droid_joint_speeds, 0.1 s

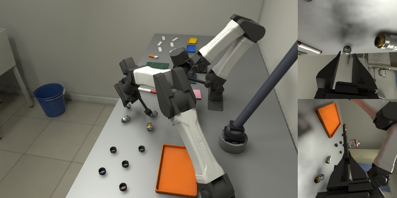R joints 21 -30 164 -23 38 67, 224 -68 137, 26 94 -22, -5 24 97, 7. L joints 49 49 62 29 93 5, 455 -142 31, 47 -44 -77, 67 74 -2, 38. Camera 153 681 687, 19 -79 -59, -98 -22 -3

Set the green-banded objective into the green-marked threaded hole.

[0.00, 0.00, 0.00, 0.00, 0.00, 0.00, 1.00, 0.00, 0.28, -0.30, 0.02, 0.01, 0.00, 0.50]
